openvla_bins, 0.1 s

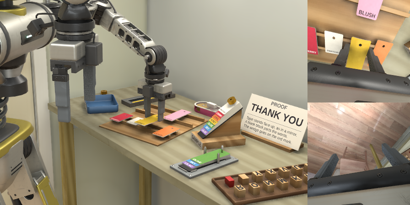R -138 3 865, -1 95 32, 23 -31 92, 110. L 1 45 1614, -2 95 32, 78 21 -59, 45. Base. Camera 608, 1 -95 -32

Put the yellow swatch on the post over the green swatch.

128 128 128 128 128 128 255 130 126 125 128 129 128 101 128 128 128
